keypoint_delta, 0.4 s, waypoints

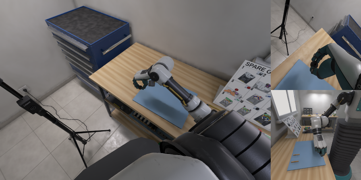R 31 564 441, 0 100 0, -90 0 43, 18, tips 15 30 124, 24 61 125, 6 64 125, -10 41 57, -21 40 52. Base. Head -31 53. Camera 1494, 0 80 59, 100 0 0

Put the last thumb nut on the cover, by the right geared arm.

R500500500486501507513501494t501515496i499493498m500492497r499501499l500501499 B500499492 E500500
